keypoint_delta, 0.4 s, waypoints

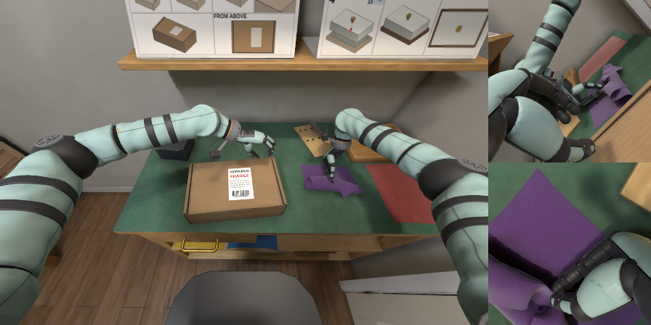R 324 519 341, -6 53 -84, 3 85 53, 0, tips 12 29 104, 18 37 104, 3 36 104. L 60 392 339, 39 92 2, -92 39 -3, 29, tips 12 -19 104, 18 -60 105, 3 -60 105. Base. Head 0 43. Camera 536, 0 79 62, 100 0 0

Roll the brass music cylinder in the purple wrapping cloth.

R500497503501504502501504502t501508499i500503500m500505500 L500500500496502500504498500t500499500i500501500m500500500 B500500500 E499500
